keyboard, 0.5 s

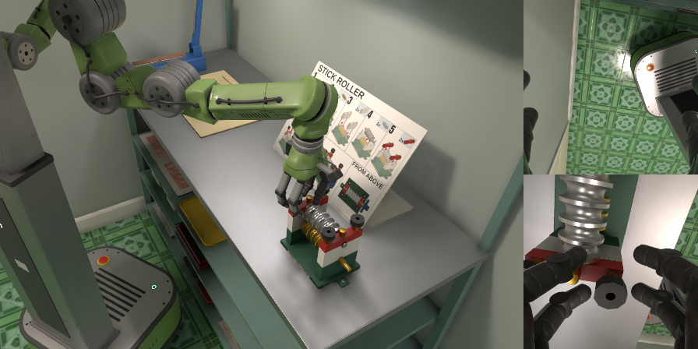R 98 650 701, 0 100 0, -74 0 -68, 37, tips 19 -26 147, 18 27 147, -18 26 146, -18 -26 146. L -585 648 1410, 0 100 0, 63 0 -78, 126, tips 18 74 147, 18 -74 147, -18 -74 147, -18 74 147. Base. Camera 809, 1 63 77, 100 -2 0

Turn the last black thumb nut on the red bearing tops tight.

R> d1 f1 q2 x3 thumb 0 3 0 index 0 -3 -1 middle 0 -2 0 ring 0 2 0
